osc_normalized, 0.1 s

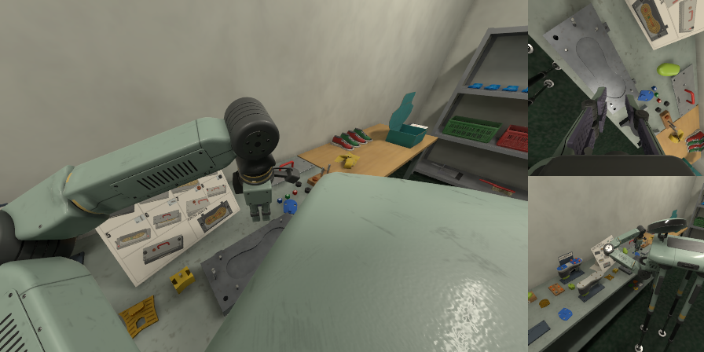R 375 -355 1047, 12 -29 -95, 56 -77 30, 30. Base. Head -60 34. Camera 201 -77 1367, 42 -72 -56, -86 -51 0

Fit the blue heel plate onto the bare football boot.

[0.010, -0.104, -0.057, 0.000, 0.000, 0.000, 0.50, 0.000, 0.000, 0.000, 0.000, 0.000]
